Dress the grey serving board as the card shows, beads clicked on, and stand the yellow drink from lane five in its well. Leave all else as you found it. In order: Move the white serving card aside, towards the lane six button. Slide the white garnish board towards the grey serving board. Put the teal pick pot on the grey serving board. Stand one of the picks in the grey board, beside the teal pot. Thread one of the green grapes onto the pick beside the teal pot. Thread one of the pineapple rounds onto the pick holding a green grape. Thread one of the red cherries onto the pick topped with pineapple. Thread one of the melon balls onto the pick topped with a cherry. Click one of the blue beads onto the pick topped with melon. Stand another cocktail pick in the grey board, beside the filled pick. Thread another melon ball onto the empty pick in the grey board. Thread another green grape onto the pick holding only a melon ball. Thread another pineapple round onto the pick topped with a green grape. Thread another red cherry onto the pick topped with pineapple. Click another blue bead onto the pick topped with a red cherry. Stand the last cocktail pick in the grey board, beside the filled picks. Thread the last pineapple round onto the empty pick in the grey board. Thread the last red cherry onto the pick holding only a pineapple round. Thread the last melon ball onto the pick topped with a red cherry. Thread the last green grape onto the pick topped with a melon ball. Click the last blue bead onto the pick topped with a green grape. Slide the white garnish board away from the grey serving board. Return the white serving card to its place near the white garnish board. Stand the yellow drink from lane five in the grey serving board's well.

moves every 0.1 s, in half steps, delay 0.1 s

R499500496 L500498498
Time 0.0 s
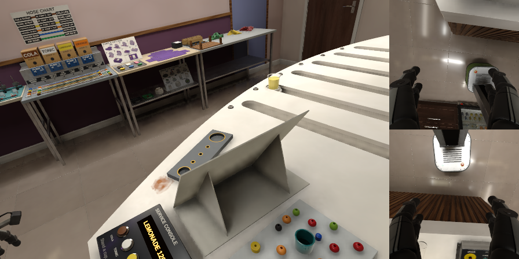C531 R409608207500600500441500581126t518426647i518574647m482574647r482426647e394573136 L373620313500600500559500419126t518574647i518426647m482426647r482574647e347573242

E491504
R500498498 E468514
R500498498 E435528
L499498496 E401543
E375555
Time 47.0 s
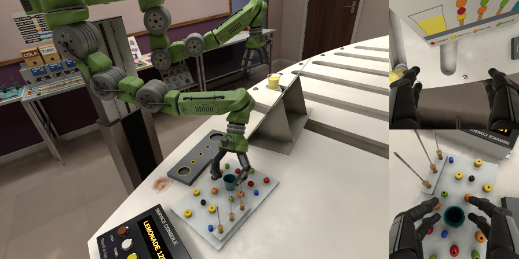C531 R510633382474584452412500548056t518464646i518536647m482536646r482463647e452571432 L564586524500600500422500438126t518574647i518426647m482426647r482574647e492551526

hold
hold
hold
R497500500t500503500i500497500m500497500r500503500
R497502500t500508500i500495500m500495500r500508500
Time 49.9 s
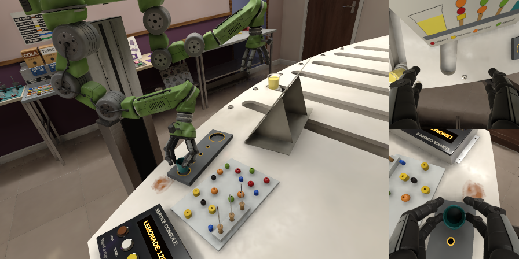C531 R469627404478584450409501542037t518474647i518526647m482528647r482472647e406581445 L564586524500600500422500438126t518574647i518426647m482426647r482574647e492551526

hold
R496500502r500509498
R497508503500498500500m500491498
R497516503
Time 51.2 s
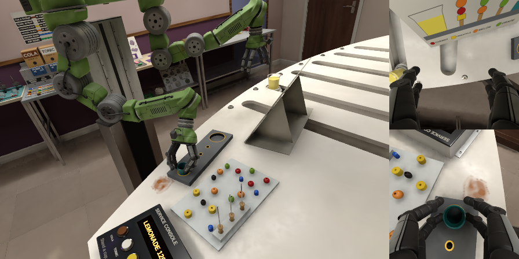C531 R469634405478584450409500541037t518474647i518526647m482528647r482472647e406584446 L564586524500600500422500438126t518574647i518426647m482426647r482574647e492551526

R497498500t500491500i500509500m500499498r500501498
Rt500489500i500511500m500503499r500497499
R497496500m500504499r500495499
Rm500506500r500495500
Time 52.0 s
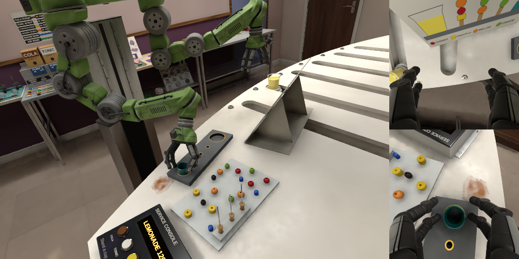C531 R469633405478584450409500541060t518462647i518537647m482536646r482464646e406584446 L564586524500600500422500438126t518574647i518426647m482426647r482574647e492551526

R501460496
R507444490
R527446468
R547462449
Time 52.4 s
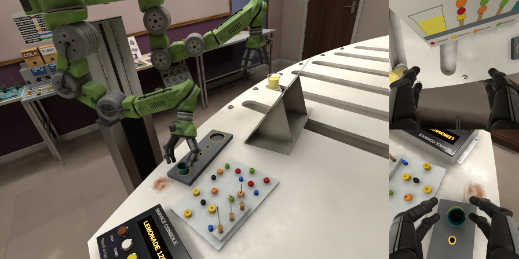C531 R470625403478584450409500541060t518462647i518538647m482538647r482462646e407581445 L564586524500600500422500438126t518574647i518426647m482426647r482574647e492551526

R557472438
R560476438500498500500
R558476437
R558474437
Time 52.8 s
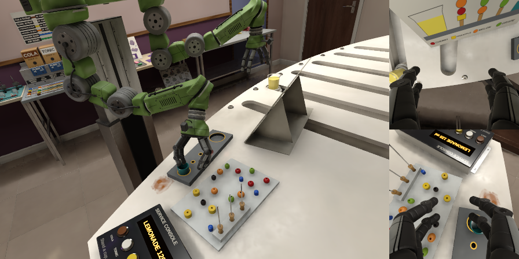C531 R484618389477584451409499541060t518462647i518538647m482538647r482462646e424576440 L564586524500600500422500438126t518574647i518426647m482426647r482574647e492551526

R557474438
R560474438
R558476437
R558476437
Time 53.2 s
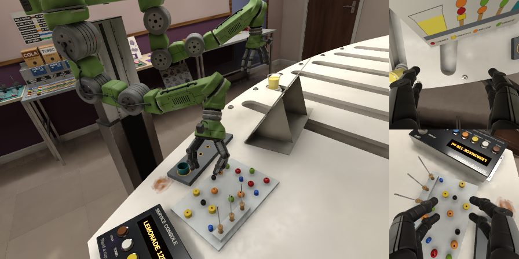C531 R496613376477584451409499541060t518462647i518538647m482538647r482462646e438571432 L564586524500600500422500438126t518574647i518426647m482426647r482574647e492551526

R560476438500496497500
R560476438
R557476438
R552478444
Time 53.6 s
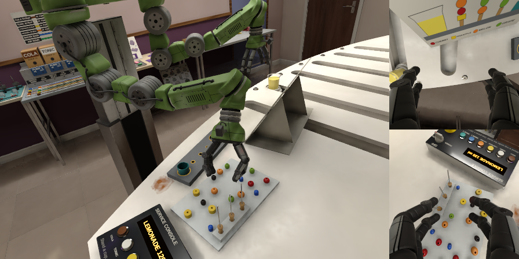C531 R509609363478584450408499540060t518462647i518538647m482538647r482462646e452562424 L564586524500600500422500438126t518574647i518426647m482426647r482574647e492551526

R541482456
R527488471
R512492487
hold
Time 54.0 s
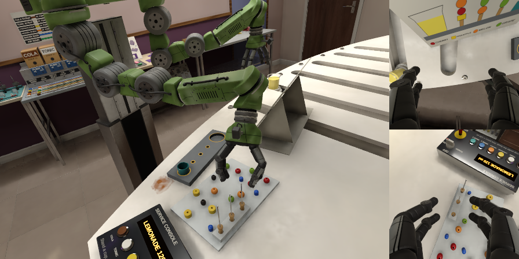C531 R516606356478584450408499540060t518462647i518538647m482538647r482462646e459556419 L564586524500600500422500438126t518574647i518426647m482426647r482574647e491551526

R497498500
hold
R497500500
hold
hold
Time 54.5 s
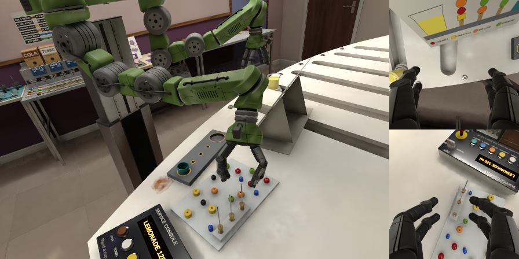C531 R516606356479584450408500539060t518462647i518538647m482538647r482462646e458556419 L564586524500600500422500438126t518574647i518426647m482426647r482574647e492551526

hold
R496500502
hold
hold
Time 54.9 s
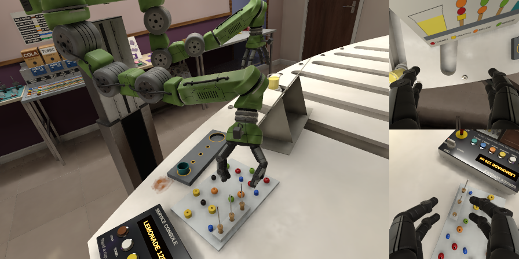C531 R516606356479584450408500539060t518462647i518538647m482538647r482462646e458557419 L564586524500600500422500438126t518574647i518426647m482426647r482574647e491551526

R496502499t500501500i500499500m500499500r500501500
R496520499t500506500i500494500m500494500r500506500
R496544499t500512500i500488500m500488500r500512500
R496570502t500512500i500488500m500488500r500512500
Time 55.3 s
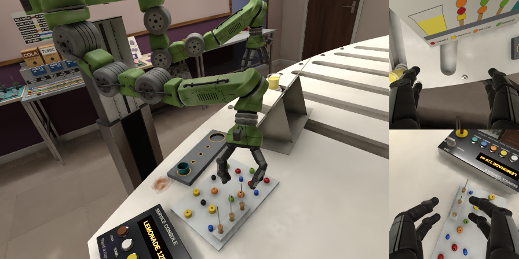C531 R516611356479584450408500539050t518467647i518533647m482533647r482467647e458558419 L564586524500600500422500438126t518574647i518426647m482426647r482574647e492551526

R497584500t500512500i500488500m500488500r500512500
R496586502t500504499i500494499m500494499r500506499
R494578500t500512496i500481494m500482494r500518494
R496560502t500502500i500497500m500497500r500503500
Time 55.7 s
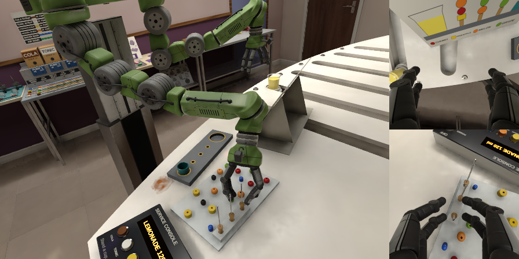C531 R516628356478584450408500540025t518479645i518520646m482520645r482480645e459563419 L564586524500600500422500438126t518574647i518426647m482426647r482574647e492551526

R497540500t500508498i500489497m500490497r500510497
R497518500t500497502i500506503m500506503r500494503
hold
Ri500507502
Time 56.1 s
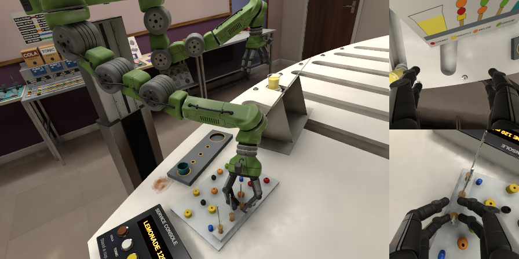C531 R516634356479584450408500539017t518483645i518515645m482516645r482484645e460563418 L564586524500600500422500438126t518574647i518426647m482426647r482574647e491551526

hold
hold
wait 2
R494496500
hold
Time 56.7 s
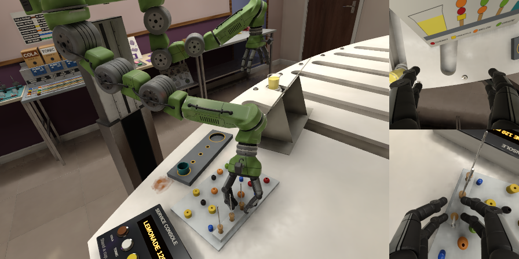C531 R516634356479584450408500539025t518480646i518520647m482520647r482480646e460563418 L564586524500600500422500438126t518574647i518426647m482426647r482574647e492551526

hold
hold
R496500502t500502500i500497500m500497500r500502500
R496502502t500504500i500495500m500495500r500505500
Rt500504500
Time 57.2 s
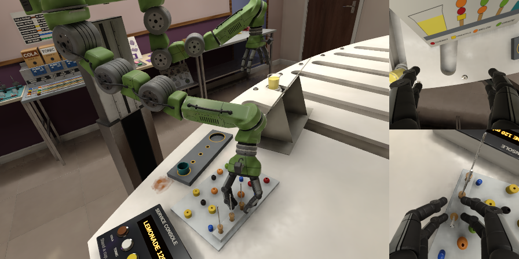C531 R516634356479584450408500539023t518481646i518519647m482519647r482480646e460564419 L564586524500600500422500438126t518574647i518426647m482426647r482574647e492551526

Rt500504500i500495500m500495500r500505500
Rt500504500i500495500m500495500r500505500
Rt500502500i500498500m500498500r500502500
Rt500506497i500490496m500490496r500510496
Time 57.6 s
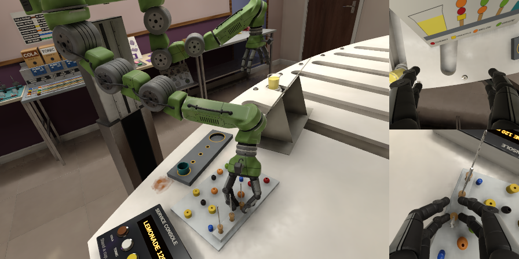C531 R516634356479584450408500539012t518486646i518514647m482514647r482486647e460564419 L564586524500600500422500438126t518574647i518426647m482426647r482574647e492551526

R496494499t500513494i500480491m500480491r500520491
R494476500t500517492i500475487m500474487r500526487
R494456503499500501500t500512495i500483491m500476488r500524488
R487440518t500505498i500493496m500485493r500515493
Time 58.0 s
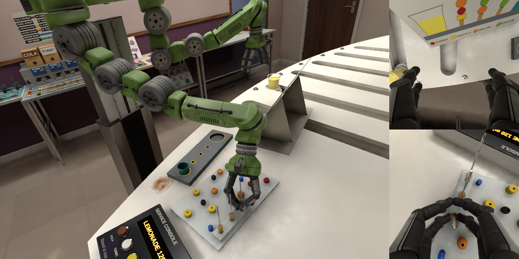C531 R516631356479584450408500539000t518493643i518504643m482511645r482489645e459564419 L564586524500600500422500438126t518574647i518426647m482426647r482574647e492551526

R475438536t500497501i500503501m500495498r500505498
R457458561t500495501i500506502m500497499r500503499
R447482581t500496501m500497499r500503499
R440498592501502501500t500500501i500501500m500493498r500507498
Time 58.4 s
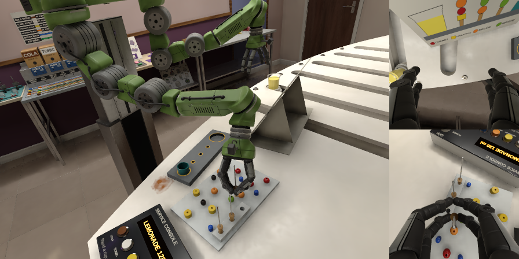C531 R510621365479584449408501539002t518490644i518507644m482512646r482488646e449570427 L564586524500600500422500438126t518574647i518426647m482426647r482574647e492551526

R439502593t500508497i500490495m500485493r500515493
R439502593t500514493i500480489m500476487r500524487
R439502593500502503500t500513493m500475487r500525487
R441500593t500507496i500490495m500481491r500519491
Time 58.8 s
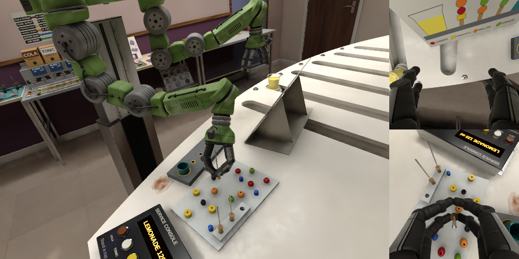C531 R498621385480584450408501539000t518493643i518504642m482511645r482489645e435577437 L564586524500600500422500438126t518574647i518426647m482426647r482574647e492551526

R441502593t500499500i500500501m500491497r500509497
R440502594t500495502i500507503m500497500r500502500
R440504592500504503500t500495502m500497499
R444514582i500505502r500503499e450492522 Le501502499
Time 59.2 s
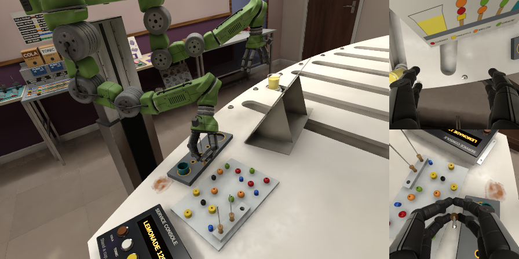C531 R487621404480584449408501539001t518490644i518507644m482512646r482488646e422578445 L564586524500600500422500438126t518574647i518426647m482426647r482574647e492551526

R449528567t500504498i500494498m500488495r500511495
R461538545t500512495i500484493m500480491r500520491
R474538525t500514493i500480489m500476487r500524487
R489522509t500510495i500485492m500477488r500523488
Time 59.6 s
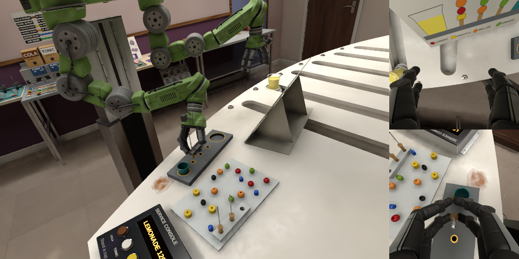C531 R478626416478583449408501540000t518493643i518504643m482511646r482489646e414579447 L564586524500600500422500438126t518574647i518426647m482426647r482574647e492551526

R494508503t500503499i500495498m500486494r500514494
Rt500496502i500505502m500496499r500504499
Rt500494502i500507502m500498499r500503499
Ri500506502m500497499r500503499
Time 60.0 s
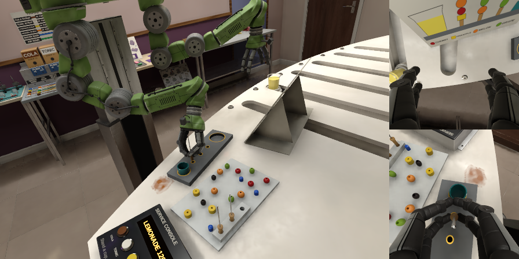C531 R477628417478584450409500541000t518491644i518506643m482511646r482488646e414580447 L564586524500600500422500438126t518574647i518426647m482426647r482574647e492551526

R497504500t500500499i500499500m500493497r500507497
R499510499t500508496i500489495m500484493r500515493
R500514500501500499500t500515493i500480489m500476487r500524487
R499516499t500515493i500480488m500473485r500527485
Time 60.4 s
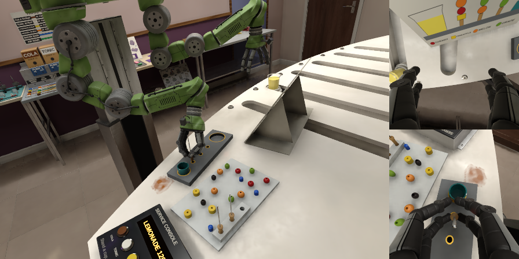C531 R477630417478584450409500541000t518492643i518505643m482511646r482489645e414581447 L564586524500600500422500438126t518574647i518426647m482426647r482574647e492551526

R499518499t500509496i500487493m500478488r500522489
R497520500t500502500i500497499m500487495r500513495
R497514500500500500500t500494502i500507503m500497499r500503499
hold
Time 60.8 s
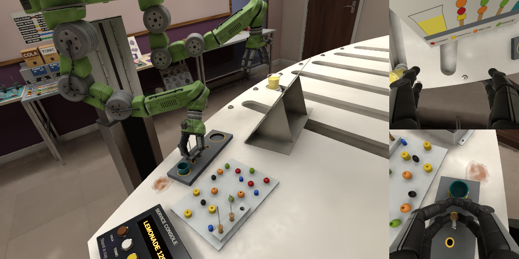C531 R477634417478584450409500541000t518492644i518504642m482511646r482489645e414583447 L564586524500600500422500438126t518574647i518426647m482426647r482574647e492551526

Rm500497499r500503499
Rt500505498i500493497m500487495r500513495
Rt500514494i500481490m500477488r500523488
Rt500519491i500474485m500470482r500530483
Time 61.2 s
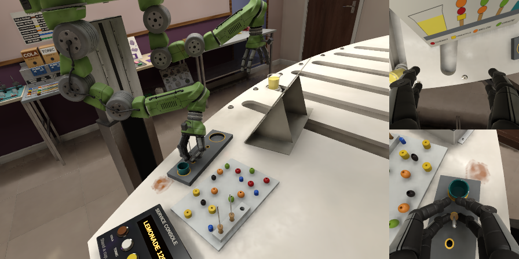C531 R477634417478584450409500541005t518489644i518509644m482512646r482488646e414583447 L564586524500600500422500438126t518574647i518426647m482426647r482574647e492551526

Rt500513494i500482490m500472485r500527485
Rt500509495i500487493m500476488r500523488
R497498500t500501498i500497497m500487493r500513493
Rt500488502i500513503m500503499r500498499
R497496500t500482503i500522505m500512501r500489501
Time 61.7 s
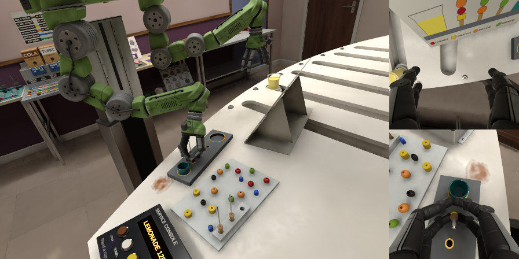C531 R477634417478584450409500541000t518490643i518505642m482512645r482488645e414583447 L564586524500600500422500438126t518574647i518426647m482426647r482574647e492551526

R497494500m500513501r500487502
R497490500m500511502
R496480499t500498501i500504501m500504501r500495501
R496458499r500499500
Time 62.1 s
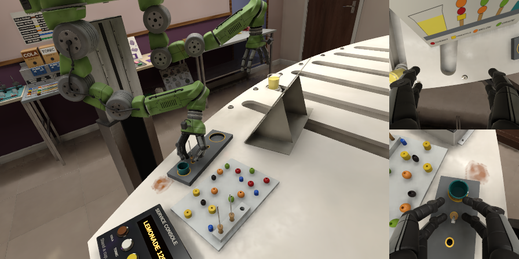C531 R477632417478584450409500541034t518475646i518525647m482524647r482476647e414582447 L564586524500600500422500438126t518574647i518426647m482426647r482574647e492551526

R499434499t500501500
R499412499t500501500i500499500
R499398499
R501394499t500501500
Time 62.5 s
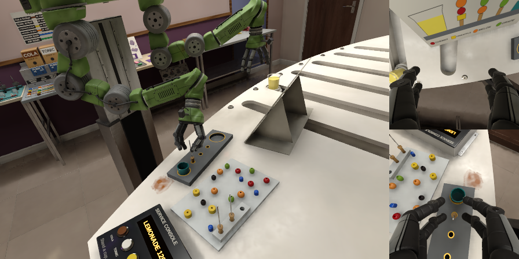C531 R477615417478584450409500540033t518476646i518524647m482523647r482477647e414573447 L564586524500600500422500438126t518574647i518426647m482426647r482574647e492551526

R515408492t500501500i500499500
R549448482500504500500e564468496
R577494473499506501500
R585536470499506501500e592518489 Le501498499
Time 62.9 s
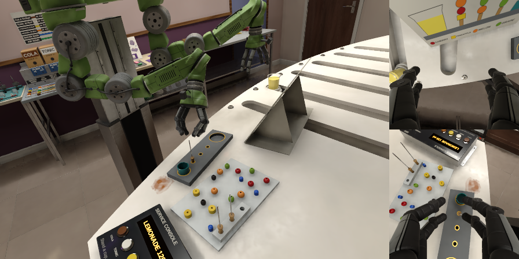C531 R486604414477584451410500543031t518477646i518524647m482523647r482477647e425565446 L564586524500600500422500438126t518574647i518426647m482426647r482574647e492551526

R581560471500504500500e582520488 Le500494500
R574574473501504499500e573526489
R568574476501504496500
R559572481
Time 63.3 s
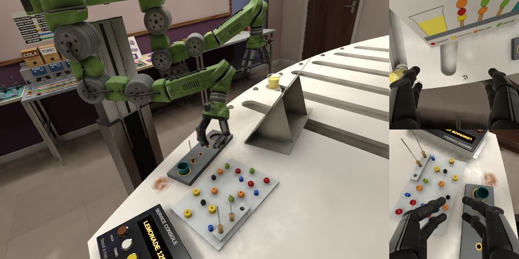C531 R503618408473583452411498546031t518477646i518523647m482523647r482477647e442569444 L564586524500600500422500438126t518574647i518426647m482426647r482574647e492551526

R547566484500502494500
R528556490
R513542495
R501522499
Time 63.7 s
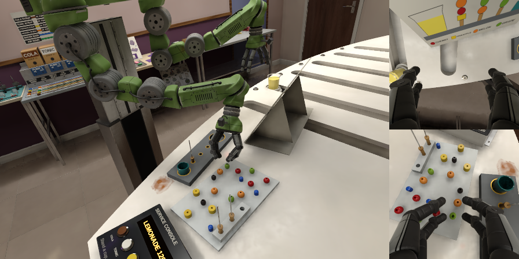C531 R510628406473584452412499548031t518477646i518523647m482523647r482477647e449572442 L564586524500600500422500438126t518574647i518426647m482426647r482574647e492551526

hold
hold
hold
R497516500i500498499m500499500r500501500
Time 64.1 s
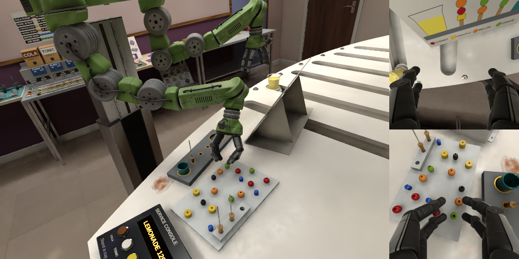C531 R510630406474584452412500547031t518477646i518523647m482523647r482477647e449573442 L564586524500600500422500438126t518574647i518426647m482426647r482574647e492551526

R497532500t500504499i500493498m500493498r500506498
R497536500t500502500i500498500m500498500r500502500
R497526500t500503500i500495499m500495499r500505499
R496514499t500499501i500502501m500502501r500499501
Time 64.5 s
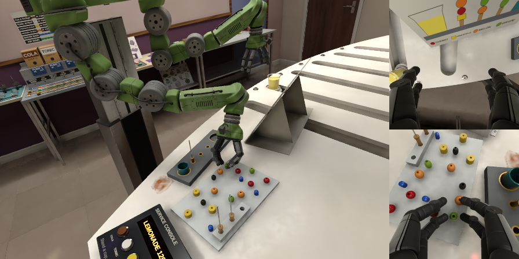C531 R510636406474584452412500547025t518479646i518520646m482520646r482480646e449575442 L564586524500600500422500438126t518574647i518426647m482426647r482574647e492551526

hold
R497500500r500498501
hold
Rr500499500
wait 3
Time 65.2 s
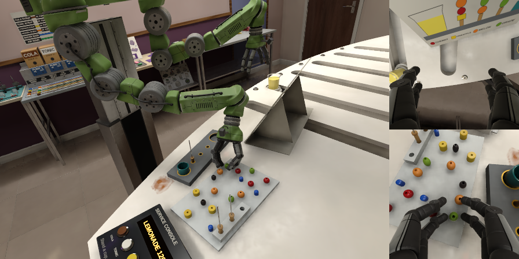C531 R510637406474584452412500547027t518478647i518521647m482521647r482479647e449576442 L564586524500600500422500438126t518574647i518426647m482426647r482574647e492551526

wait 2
R499500499t500506500i500495500m500495500r500505500
R499502499
Rt500506500i500495500m500495500r500505500
Rt500501500i500498500m500498500r500501500
Rt500504498i500493498m500493498r500506498
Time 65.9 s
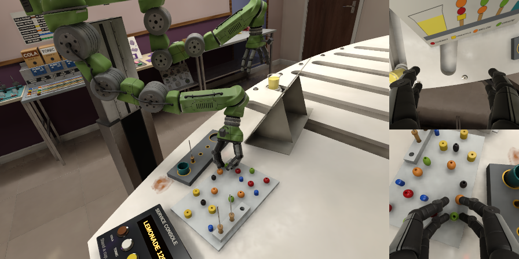C531 R510638406474584452412500547016t518485647i518516647m482517647r482483647e449576442 L564586524500600500422500438126t518574647i518426647m482426647r482574647e492551526

R496494499t500508496i500488495m500487495r500512495
R496478499t500511496i500485494m500484494r500516494
R492458500t500508497i500489495m500485493
R476444502500498500500t500503499i500495498m500486494
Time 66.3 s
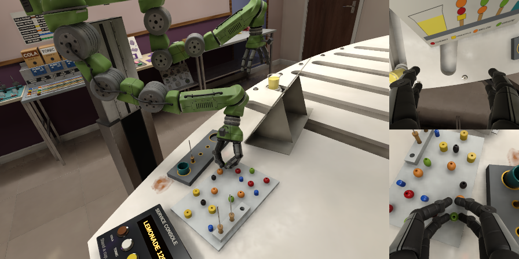C531 R510636406475584452412500547000t518492644i518506643m482514646r482484646e449576442 L564586524500600500422500438126t518574647i518426647m482426647r482574647e492551526

R458440505t500493503i500509504m500500501r500501501
R442442507499498501500r500502501
R431448507499496501500
R427452506
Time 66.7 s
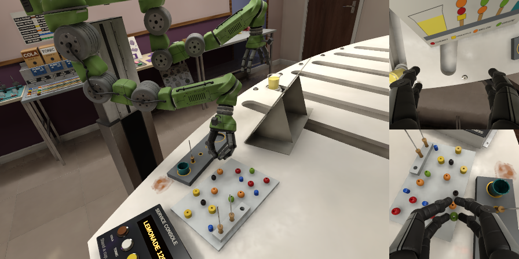C531 R502623407476584451411501545009t518487646i518512646m482516647r482484647e437574444 L564586524500600500422500438126t518574647i518426647m482426647r482574647e492551526

R427454506500498503500r500504499
R429454506500498503500m500497499
R429454506500498503500r500504499
R429456506500498503500m500496499r500504499
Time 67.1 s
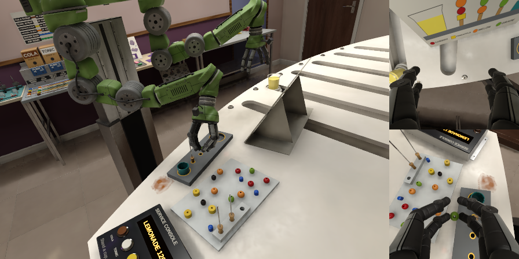C531 R489615408478584451410501543012t518486646i518514646m482516648r482484647e427573445 L564586524500600500422500438126t518574647i518426647m482426647r482574647e492551526

R434458504500498503500m500496498r500505498
R446466505500498503500m500495498e459484503
R462476503e473494503
R479488499m500494498r500505498e489498500
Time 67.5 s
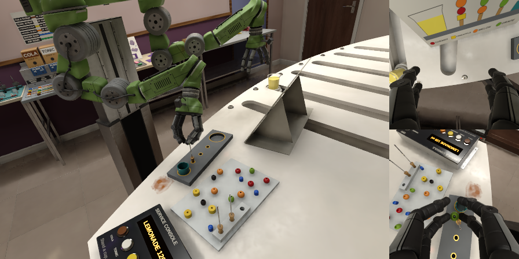C531 R476606409479584450409501540012t518486647i518514646m482516647r482485647e413569446 L564586524500600500422500438126t518574647i518426647m482426647r482574647e492551526

hold
R497500500
Rm500493498r500506498
hold
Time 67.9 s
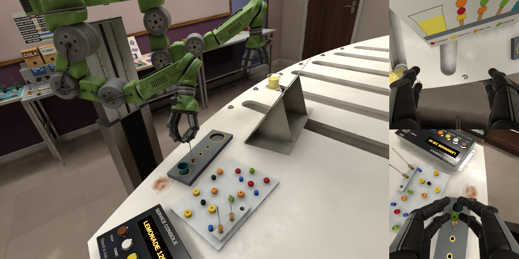C531 R474605409478584451409500541012t518486647i518514646m482516647r482485647e413569446 L564586524500600500422500438126t518574647i518426647m482426647r482574647e492551526

R499500504
R505500518
R511500529m500493497
R511502532m500492497r500507497
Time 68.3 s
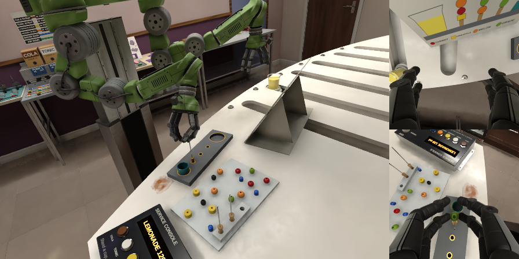C531 R475605412478584450409500541012t518486647i518514646m482516647r482485647e414568446 L564586524500600500422500438126t518574647i518426647m482426647r482574647e492551526

R510506528
R505508518
R500510506
R497516500m500492497r500508497
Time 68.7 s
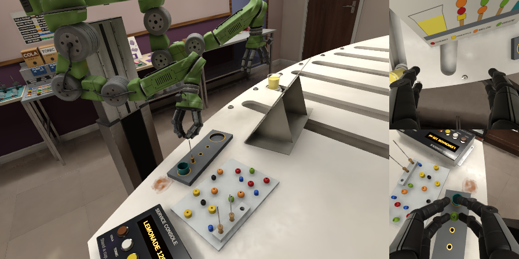C531 R477606417478584450409500541012t518486647i518514646m482515647r482485647e415568447 L564586524500600500422500438126t518574647i518426647m482426647r482574647e492551526

R496526499
R497544500
R497558500m500491497r500509497e497536500 Le501498499
R497570500e494530500
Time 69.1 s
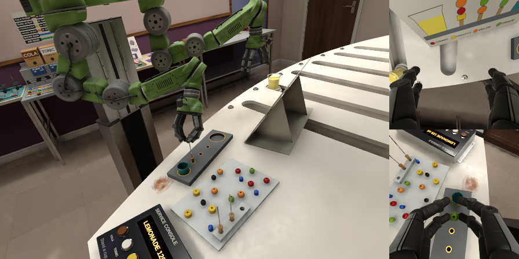C531 R477614417477584450409500541012t518486647i518514646m482515647r482485647e415574447 L564586524500600500422500438126t518574647i518426647m482426647r482574647e492551526

R497572500
R497562500
R497542500r500510497
R496522499
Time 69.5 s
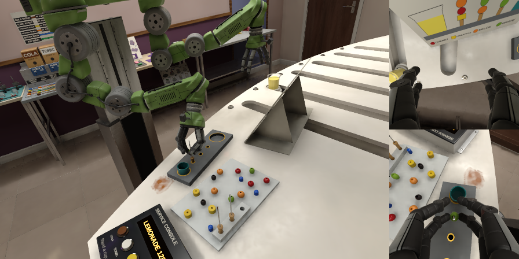C531 R478626417477584450409499541012t518486647i518514646m482515647r482485647e415579447 L564586524500600500422500438126t518574647i518426647m482426647r482574647e492551526

hold
Rr500510497
Rm500490498
Rt500496500i500504500m500495498r500506497
